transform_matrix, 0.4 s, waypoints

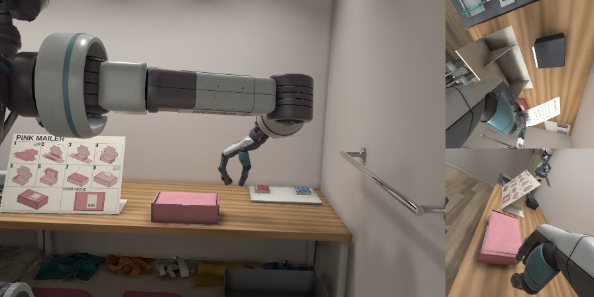R 604 -566 937, 0 0 -100, 41 91 0, 31, tips 21 32 153, 30 83 155, 6 83 154. L 822 106 1116, 20 -97 -12, 54 1 84, 0, tips 22 -49 153, 25 -66 155, 9 -55 81. Base. Camera -952 -530 1329, 98 1 -17, 1 -100 3
right matrix: -0.913 0.408 -0.004 0.604 0.408 0.913 -0.001 -0.566 0.003 -0.002 -1.000 0.937; gripper: 0.031; thumb: 0.021 0.032 0.153; index: 0.030 0.083 0.155; middle: 0.006 0.083 0.154
left matrix: 0.814 0.544 0.203 0.822 0.237 0.008 -0.971 0.106 -0.530 0.839 -0.122 1.116; gripper: 0.000; thumb: 0.022 -0.049 0.153; index: 0.025 -0.066 0.155; middle: 0.009 -0.055 0.081
base: 0.000 0.000 0.000

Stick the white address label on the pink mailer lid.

right matrix: -0.913 0.408 -0.003 0.604 0.408 0.913 0.000 -0.566 0.002 -0.002 -1.000 0.938; thumb: 0.022 0.033 0.153; index: 0.030 0.084 0.154
left matrix: 0.798 0.568 0.201 0.816 0.235 0.013 -0.972 0.008 -0.555 0.823 -0.123 1.141; thumb: 0.022 -0.054 0.151; index: 0.025 -0.061 0.153
